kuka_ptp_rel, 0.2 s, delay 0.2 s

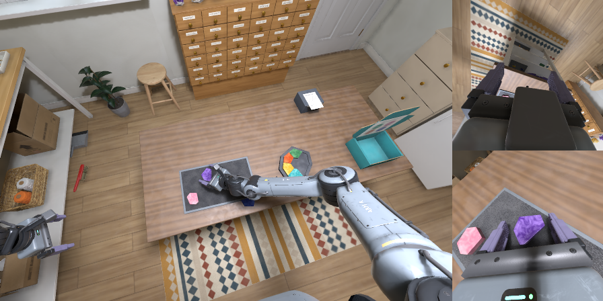R joints 43 24 -104 76 12 -19 -117, 486 18 897, 56 55 -62, 70 -71 0, 83. L joints -17 106 -20 110 -44 3 -141, 338 525 1094, 10 -5 -99, 95 31 8, 94. Torso joints 727. Head -13 66. Camera 218 -14 1757, 40 -9 -91, -23 -97 0

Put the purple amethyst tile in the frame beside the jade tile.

R: GRIP(56.1)
